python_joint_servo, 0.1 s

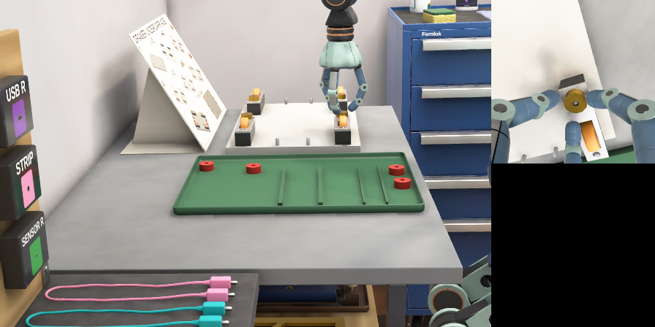R joints 8 10 122 2 37 -146, 366 -54 838, 0 -1 -100, -73 68 -1, 34, tips 0 -25 146, 21 12 146, -22 13 146. Torso joints 159. Base. Camera 217 1754 1238, 19 -94 -28, -98 -19 -4
arm.servo_j([0.139, 0.167, 2.134, 0.037, 0.642, -2.553])
arm.gripper.move(0.034)
arm.move_thumb(0.000, -0.025, 0.146)
arm.move_index(0.021, 0.012, 0.146)
arm.move_middle(-0.022, 0.013, 0.146)
torso.move(0.159)
base.move(0.000, 0.000, 0.000)

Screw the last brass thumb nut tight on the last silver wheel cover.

arm.servo_j([0.138, 0.181, 2.139, 0.038, 0.622, -2.550])
arm.gripper.move(0.023)
arm.move_thumb(0.000, -0.021, 0.145)
arm.move_index(0.018, 0.010, 0.145)
arm.move_middle(-0.019, 0.011, 0.145)
